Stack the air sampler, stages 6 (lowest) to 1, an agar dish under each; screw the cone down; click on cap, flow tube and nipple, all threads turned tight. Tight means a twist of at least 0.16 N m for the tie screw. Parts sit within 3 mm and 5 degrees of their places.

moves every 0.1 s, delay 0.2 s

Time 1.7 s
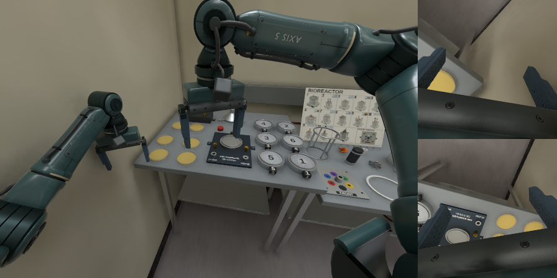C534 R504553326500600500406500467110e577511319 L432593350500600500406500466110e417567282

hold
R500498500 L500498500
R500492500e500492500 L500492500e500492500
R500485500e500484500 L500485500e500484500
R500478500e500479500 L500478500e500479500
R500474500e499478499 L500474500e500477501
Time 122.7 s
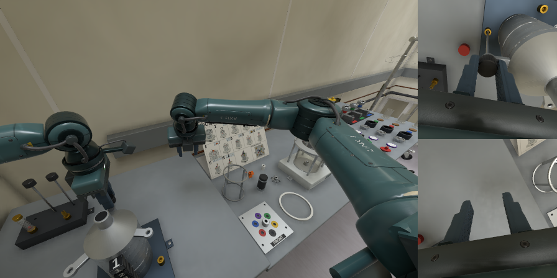C534 R483591361494594534598500518042e560541330 L435592314499600502531502405024e384532259

L501499500499556500500e500499500
L501500500499556500500
L501500500499556500500
L501500500499555500500
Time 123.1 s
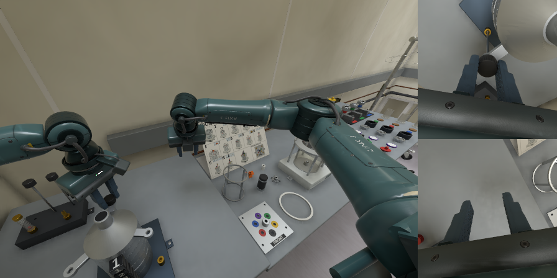C534 R483591360494594534598500518042e560541330 L435592314499600502451501413024e383533259

L501499500499548500500
L501499500499541501500
L501499500499538501500e501498501
L501500500500536500500
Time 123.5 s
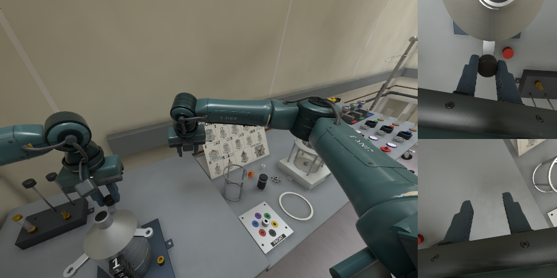C534 R483591360494594534598500518042e560541330 L435592315499600502404500473024e383535259

L501500500500526500500
L501500500500515500500
hold
L501500500500503500500
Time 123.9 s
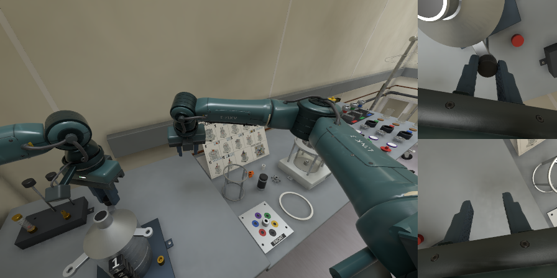C534 R483590361494594534598500518042e560540330 L435591314499600501402499519025e383534260

hold
hold
L501500500500501500516
hold
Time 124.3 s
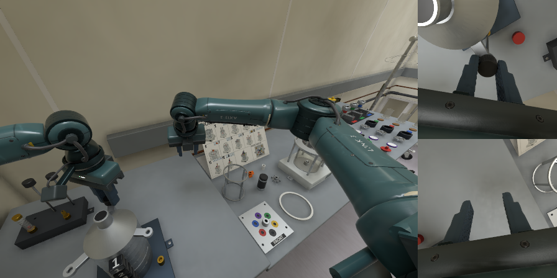C534 R483590361494594534598500518042e560540330 L435591315499600501403499524025e383534260

hold
hold
L499495499
L499487500
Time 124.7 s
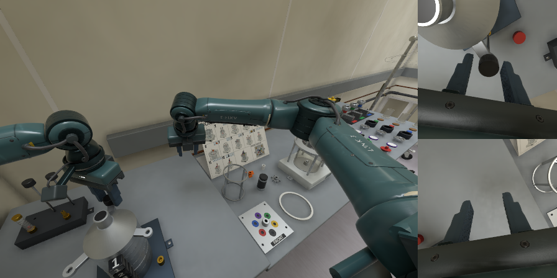C534 R483590361494594534598500518042e560540330 L435591315499600501403499525041e383534260

L492481504500496500505
L480481511500489500500
L468488518500481500500
L459498524500476500500
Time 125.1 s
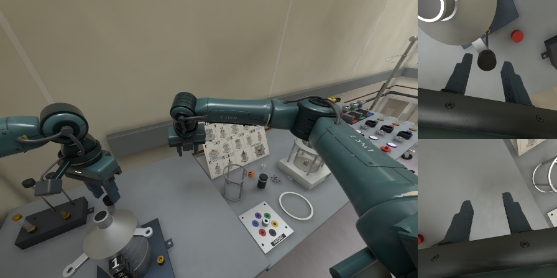C534 R483590361494594534598500518042e560540330 L434586315499600501403499523045e383533259

L455504526500473500500
L454506526500473500500
L453506524500473500500e502500504
L452506521500472501500
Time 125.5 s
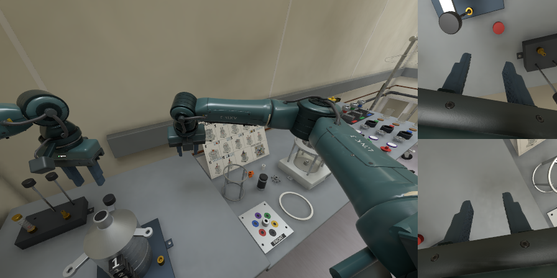C534 R483590360494594534598500518042e560540330 L417584324499600501401499490046e382533257

L451505518500471501500
L449506514500471500500
L448505509500471500500
L448504504500471501500
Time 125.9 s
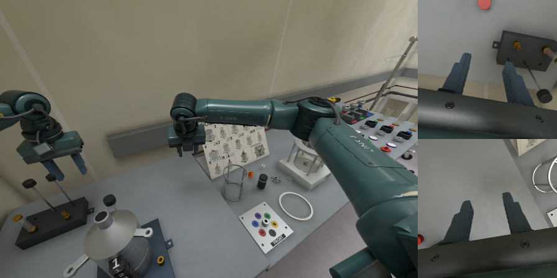C534 R483591361494594534598500518042e560541330 L396587333499600500413499450046e383534259

L449504498500471501500
L452503493501473501500
L460502491501478501500
L472502493500485500500
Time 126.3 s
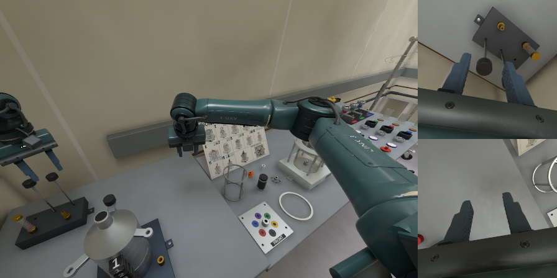C534 R483591360494594534598500518042e560541330 L374588335500600499443499418046e384536260

L484501496500492500500
L494500499500497500500
hold
L501500500
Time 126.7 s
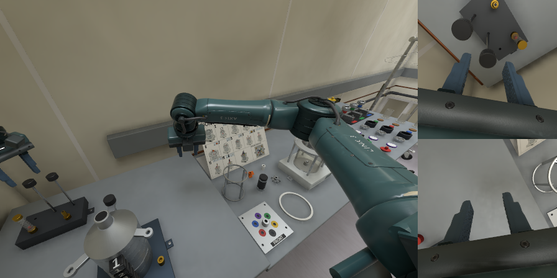C534 R483591361494594534598500518042e560541330 L361589331501600500464500407046e383537259

hold
hold
L500504500
L500508500499500500500
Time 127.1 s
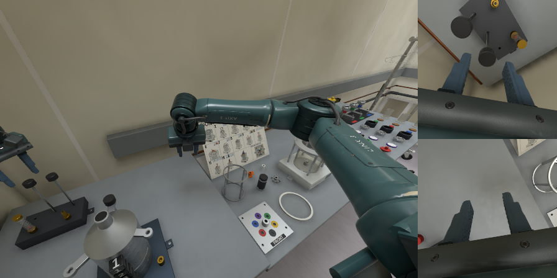C534 R483591361494594534598500518042e560541330 L361589331500600500465500406046e383537259

L500512500
L500514500
L500512500
L500508500
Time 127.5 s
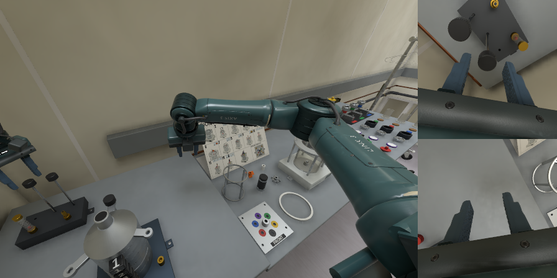C534 R483591360494594534598500518042e560541330 L361593331500600499465499406046e383538260

L500504500
hold
L500500500
hold
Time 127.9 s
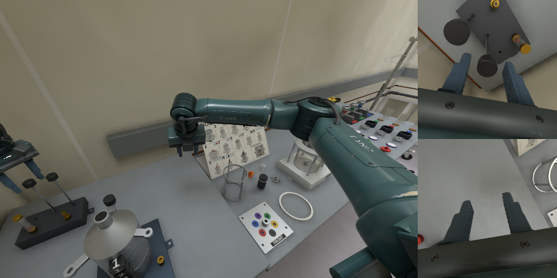C534 R483591361494594534598500518042e560541330 L361596331500600499465499406046e383540260

L500500500500500500468
hold
hold
hold
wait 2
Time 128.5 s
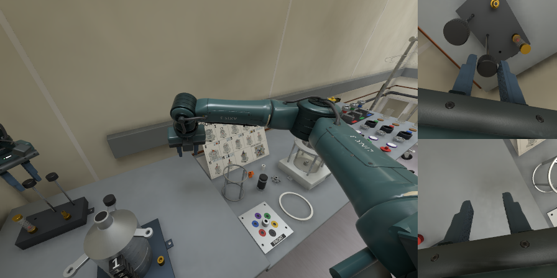C534 R483591361494594534598500518042e560541330 L361596331500600499465499406026e383540260

L500498500
L500490500
L500479500
L501465500
L504454499
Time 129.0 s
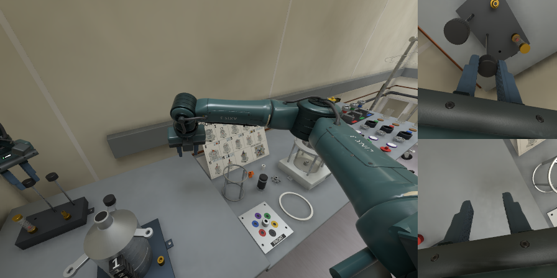C534 R483591360494594534598500518042e560541330 L361595331500600499465499406024e383539260

L515452495
L527456490499500500500
L535461486
L540465484500499500500e493481482
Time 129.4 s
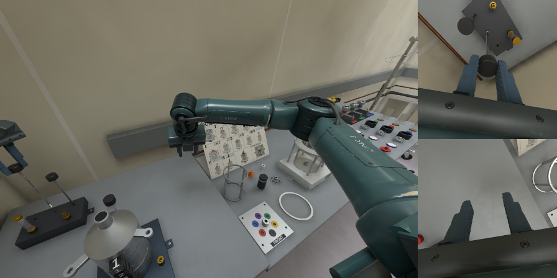C534 R483591360494594534598500518042e560541330 L364577330500600499465499406024e383532258

L544468485500495499500
L545470486499490499500
L546471488499485500500
L548473491500481500500
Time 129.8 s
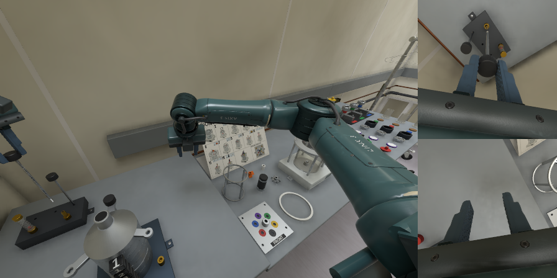C534 R483591361494594534598500518042e560541330 L380561324500600499468499405024e380524251

L550474492500476500500e509479502
L550476493499473500500e513474503
L550477494500471500500e515475505
L550477495500469500500
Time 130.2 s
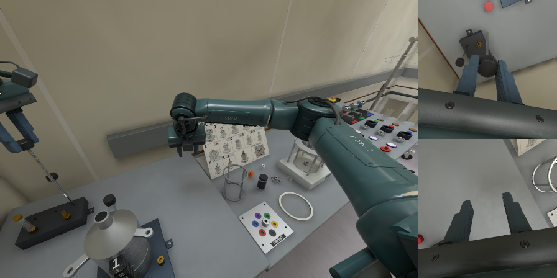C534 R483591361494594534598500518042e560541330 L401550320500600499495499400024e382517251

L550478495500468500500
L551481494500468500500
L552486491500469501500
L553492488500472501500
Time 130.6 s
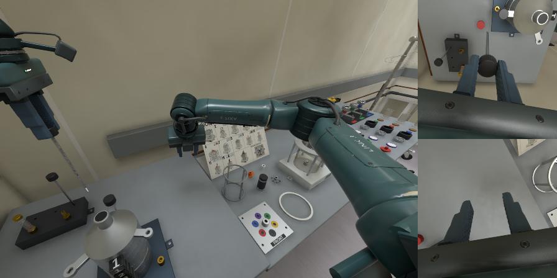C534 R483591360494594534598500518042e560541330 L423540318500600500539499408024e390507254

L552502483500476500500e518483504
L549510480500481500500e515486502
L543518478500486500500e512491503
L536522479500492499500e508496504
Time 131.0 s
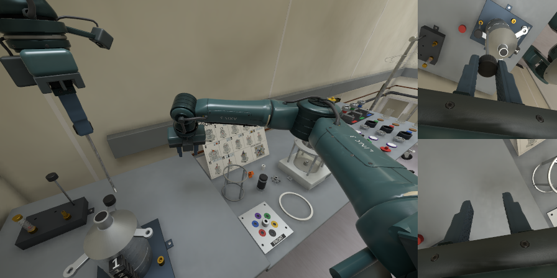C534 R483591360494594534598500518042e560541330 L446536312500600500572500431024e398499257

L525520483500496499500
L516515488
L507508494
hold
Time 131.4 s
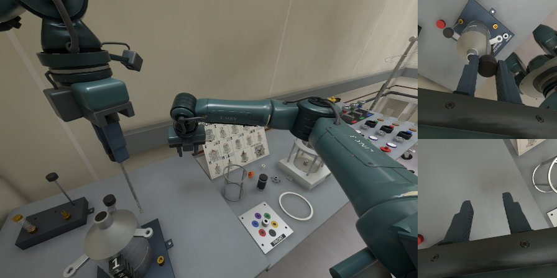C534 R483591360494594534598500518042e560541330 L461545304500600500581500442024e402496258

L500500500
hold
L501500499
L503500494
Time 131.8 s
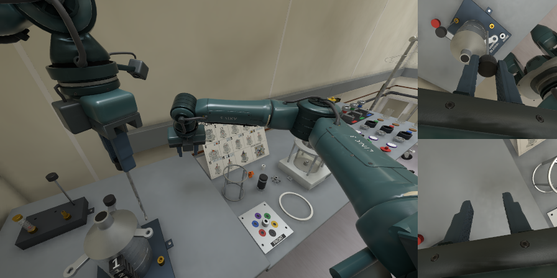C534 R483591361494594534598500518042e560541330 L463547303500600500581500442024e402497259

L505500487
L506501483501500501500
L505503483
L503504490
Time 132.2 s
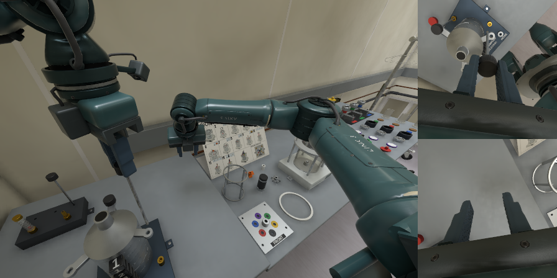C534 R483591360494594534598500518042e560541330 L465547299500600501581500442024e402496258

L501504497
L500503500
L500502500
hold
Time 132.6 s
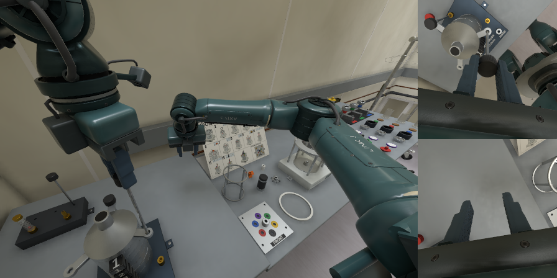C534 R483591361494594534598500518042e560541330 L466549295499600501581501442024e402495257

hold
L500507500
L500514500
L500526499
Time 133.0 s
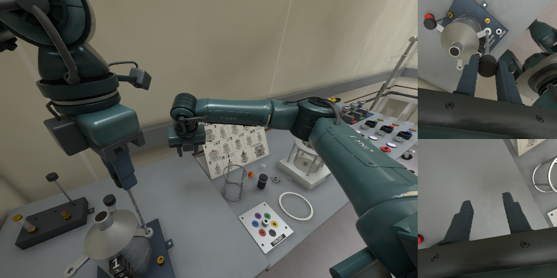C534 R483591361494594534598500518042e560541330 L466549295499600501581501442024e402496257

L500536499e498509507
L500545499e498512510
L500550500e499516513
L500550500e500518515
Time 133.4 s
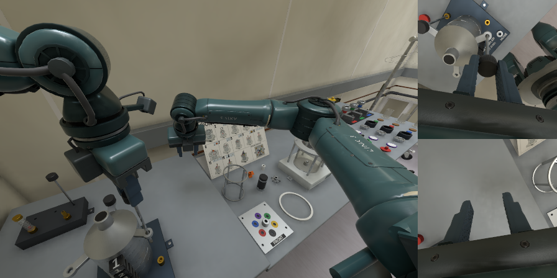C534 R483591361494594534598500518042e560541330 L466562295499600501581501442024e401499259

L500547499e501517514
L500535499
L501522499
L501510499
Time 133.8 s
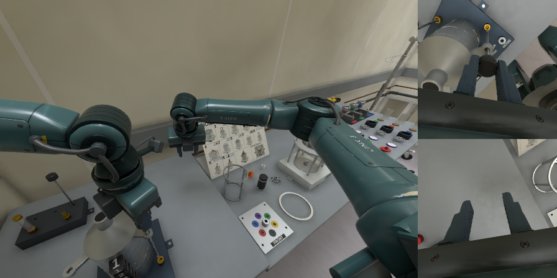C534 R483591360494594534598500518042e560540330 L466583295499600501581501442024e401506265

hold
L500500500
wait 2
L501500501499500499500
L501501503
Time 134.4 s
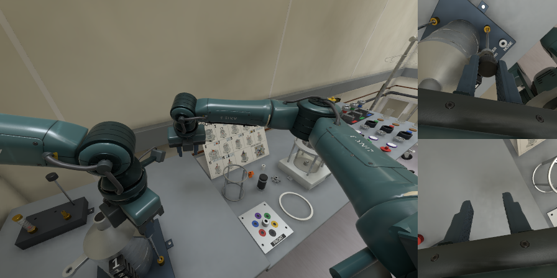C534 R483591361494594534598500518042e560541330 L466587295499600501581502442024e401508267

L500502503
L500504502
L500505501
L500506501
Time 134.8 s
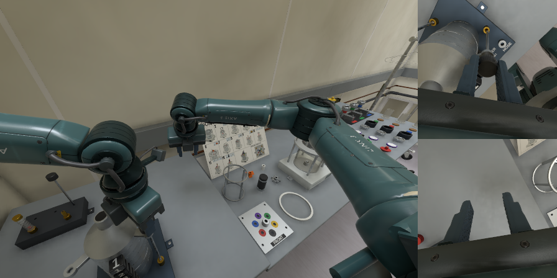C534 R483591360494594534598500518042e560541330 L466588296500600500581500442024e401509268

L500506500
L500505500
hold
hold
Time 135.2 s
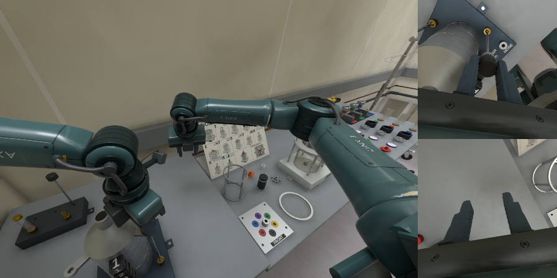C534 R483591361494594534598500518042e560541330 L466590296500600500581501442024e401510269

L500501500499524500500
L500501500499549500500e497509503
L500501500500559499500
L500501500500560499500
